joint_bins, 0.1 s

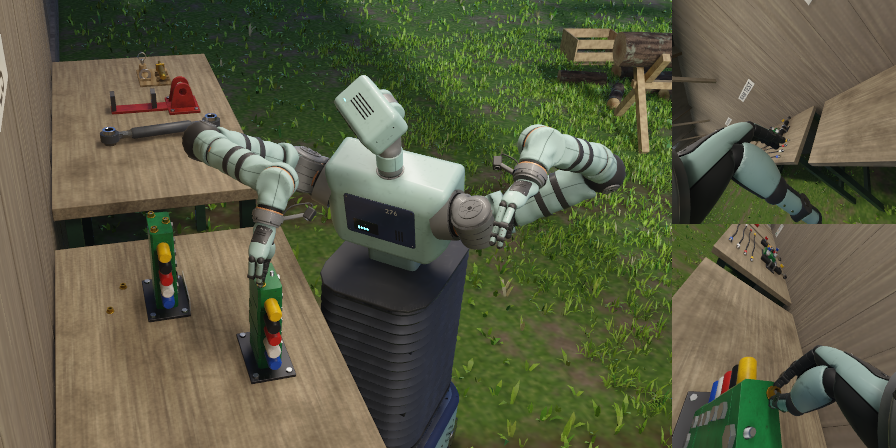R joints 129 61 -84 107 109 -91 97, 565 -82 233, 1 -2 -100, 99 11 1, 1, tips 10 29 105, 16 49 106, 5 38 59. L joints 81 136 -24 118 136 -73 49, 421 363 399, 33 0 -94, -94 0 -33, 81, tips 13 11 103, 20 -88 105, 5 -90 105. Torso joints 121. Base. Camera 1702 627 1157, -78 -37 -51, -45 89 4

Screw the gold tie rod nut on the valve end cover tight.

128 128 128 128 128 128 128 2 128 129 128 128 128 128 128 128 128 128 128 128 128 128 128 128 255 128 128 128 128 128 128 128 128 128 128 128 128 128
